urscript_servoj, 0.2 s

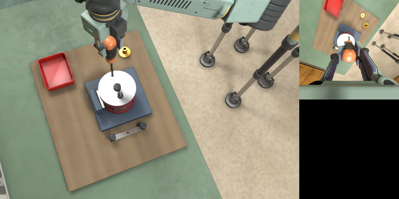R joints -35 122 89 56 -117 -107 -136, 815 31 1076, 0 0 -100, -94 -35 0, 31. Torso joints 589. Base. Camera 941 377 1752, -21 -25 -95, -88 48 7
servoj([-0.6173, 2.1252, 1.5582, 0.9856, -2.0417, -1.8747, -2.3780])
rq_move(189)
set_torso([0.589])
set_base([0.000, 0.000, 0.0000])

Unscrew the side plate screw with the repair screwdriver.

servoj([-0.6026, 2.1330, 1.5705, 0.9575, -2.0475, -1.8831, -2.5635])
rq_move(255)
set_base([0.000, 0.000, -0.0003])
